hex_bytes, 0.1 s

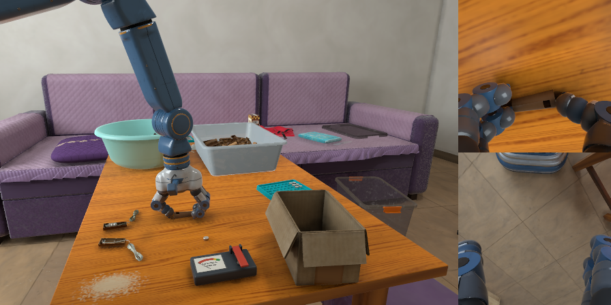R -157 136 50, 0 100 0, 50 0 86, 115, tips 0 -72 116, 15 70 117, -15 70 117. L -112 341 688, 6 100 2, -100 6 -3, 43, tips 0 33 107, 15 -32 109, -15 -33 109. Camera 358, 0 27 96, 100 0 0

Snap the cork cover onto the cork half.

8008008008008008000008008008008008008008008008008007FD7C6800800800A4B800800800800800800800800800
